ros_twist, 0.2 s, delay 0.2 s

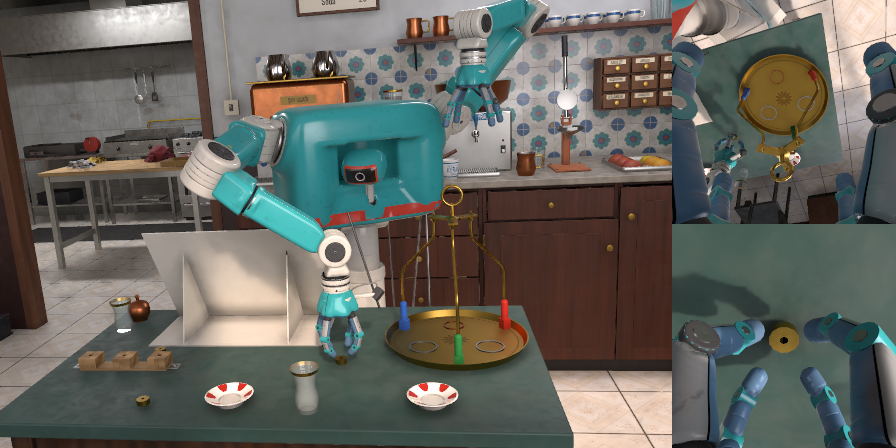R 396 -226 39, 0 0 -100, 55 -84 0, 42, tips 0 -28 123, 28 0 123, 0 27 123, -28 0 123. L 282 185 472, -1 -1 -100, 0 100 -1, 126, tips 0 73 123, 73 0 123, 0 -73 123, -73 0 123. Base. Camera 1558 -651 575, -91 34 -22, 36 93 -7

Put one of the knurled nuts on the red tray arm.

right_twist: {linear: {x: -0.001, y: 0.000, z: -0.042}, angular: {x: 0.00, y: 0.00, z: 0.00}}
right_gripper: {position: 0.040}
right_thumb: {thumb_x: 0.000, thumb_y: 0.010, thumb_z: 0.000}
right_index: {index_x: -0.009, index_y: 0.000, index_z: 0.000}
right_middle: {middle_x: 0.000, middle_y: -0.013, middle_z: 0.000}
right_ring: {ring_x: 0.009, ring_y: 0.000, ring_z: 0.000}
left_twist: {linear: {x: 0.000, y: 0.000, z: 0.000}, angular: {x: 0.00, y: 0.00, z: 0.00}}
left_gripper: {position: 0.126}
left_thumb: {thumb_x: 0.000, thumb_y: 0.000, thumb_z: 0.000}
left_index: {index_x: 0.000, index_y: 0.000, index_z: 0.000}
left_middle: {middle_x: 0.000, middle_y: 0.000, middle_z: 0.000}
left_ring: {ring_x: 0.000, ring_y: 0.000, ring_z: 0.000}
cmd_vel: {linear: {x: 0.000, y: 0.000}, angular: {z: 0.00}}
